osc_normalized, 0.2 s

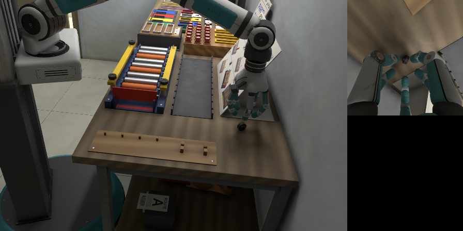R 655 -379 883, -1 0 -100, 38 93 -1, 46, tips 0 -31 146, 30 -9 146, 18 25 147, -18 25 146, -29 -10 147. Base. Camera 176 -1116 1425, 26 78 -56, 96 -27 6

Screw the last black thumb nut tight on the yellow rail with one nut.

[0.016, 0.004, -0.113, -0.001, 0.000, 0.008, 0.43, 0.000, 0.000, 0.000, 0.000, 0.000, 0.000, 0.000, 0.000, 0.000, 0.000, 0.000, 0.000, 0.000, 0.000, 0.000, 0.000, 0.000, 0.000]
